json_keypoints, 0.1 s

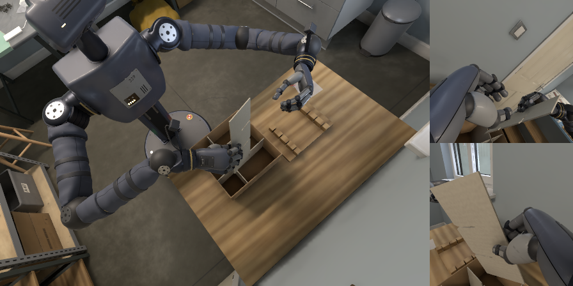R 552 99 311, 2 70 -71, 87 33 35, 0, tips 15 40 125, 21 55 126, 4 53 126, -12 50 122, -28 51 109. L 562 289 361, -19 -98 -10, -97 20 -11, 18, tips 15 -30 125, 21 -63 126, 4 -63 125, -13 -63 121, -27 -66 110. Base. Camera 716 -26 924, -34 14 -93, 69 71 -14
{"right": {"points": [549.9, 14.2, 396.3, 543.6, 95.5, 307.7, 561.0, 102.1, 314.8], "thumb": [15.4, 40.4, 124.8], "index": [21.1, 55.5, 125.7], "middle": [4.4, 53.0, 125.7], "ring": [-12.5, 50.0, 121.7], "little": [-27.7, 50.6, 109.0]}, "left": {"points": [585.0, 406.4, 373.0, 543.3, 293.2, 358.5, 580.5, 285.4, 362.7], "thumb": [15.2, -29.8, 124.6], "index": [21.2, -63.2, 125.5], "middle": [4.4, -62.8, 125.0], "ring": [-12.9, -63.4, 121.3], "little": [-27.3, -65.9, 109.6]}, "base": [0.0, 0.0, 0.000]}

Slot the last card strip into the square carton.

{"right": {"points": [540.5, 43.8, 402.7, 538.1, 105.4, 299.2, 553.7, 115.3, 306.7], "thumb": [15.9, 49.8, 121.7], "index": [20.6, 50.3, 124.0], "middle": [3.7, 51.8, 124.7], "ring": [-12.2, 48.7, 121.2], "little": [-27.3, 51.3, 108.8]}, "left": {"points": [573.8, 425.2, 379.1, 529.0, 317.0, 346.6, 566.1, 307.3, 350.5], "thumb": [15.2, -29.9, 124.7], "index": [21.3, -64.0, 125.4], "little": [-27.4, -66.0, 109.7]}, "base": [0.2, 0.0, 0.000]}
